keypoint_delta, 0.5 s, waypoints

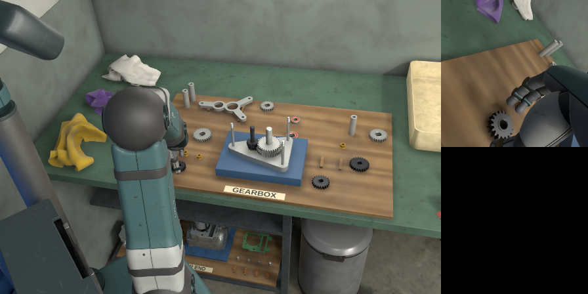R -181 890 937, 2 100 0, -4 0 100, 49, tips 15 14 125, 24 79 126, 6 79 125. Base. Camera 930, -5 67 74, 100 7 0

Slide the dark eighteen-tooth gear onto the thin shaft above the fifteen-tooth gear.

R500515501500500504500500495t500501500i500499500m500499500 B500500500
